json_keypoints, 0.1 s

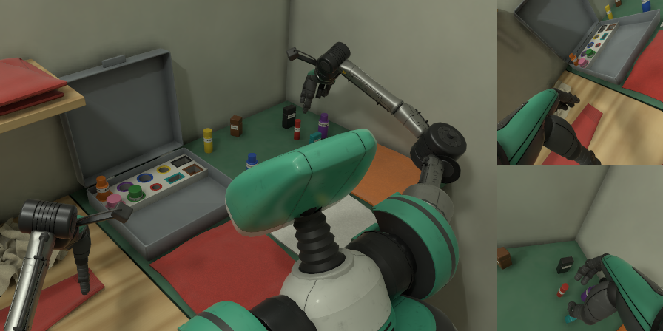R 674 -483 135, 17 15 -97, 69 -72 1, 38, tips 15 20 124, 24 74 125, 6 73 125, -10 40 66, -21 39 60. L 491 273 131, -1 0 -100, -92 40 1, 96, tips 15 12 123, 21 -106 124, 4 -106 125, -13 -107 122, -28 -104 102. Base. Camera -194 457 789, 63 -53 -56, -64 -77 0
{"right": {"points": [653.7, -501.6, 251.3, 654.0, -462.4, 134.3, 694.4, -504.1, 134.8], "thumb": [15.0, 20.4, 124.3], "index": [23.6, 73.6, 125.1], "middle": [6.3, 73.4, 125.2], "ring": [-9.9, 40.2, 65.9], "little": [-21.1, 38.8, 59.6]}, "left": {"points": [491.6, 272.8, 251.2, 437.5, 296.2, 131.6, 543.8, 249.6, 130.7], "thumb": [15.1, 12.0, 123.1], "index": [21.1, -105.7, 124.2], "middle": [4.0, -106.2, 125.3], "ring": [-12.5, -106.9, 121.5], "little": [-28.1, -104.4, 102.2]}, "base": [0.0, 0.0, 0.000]}

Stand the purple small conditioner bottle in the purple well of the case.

{"right": {"points": [645.1, -549.2, 248.1, 651.9, -508.2, 131.8, 688.1, -553.8, 132.4], "thumb": [15.2, 20.2, 124.3], "index": [23.6, 73.0, 125.2], "middle": [6.3, 73.7, 125.7], "ring": [-10.0, 40.3, 66.2], "little": [-21.5, 38.9, 59.7]}}
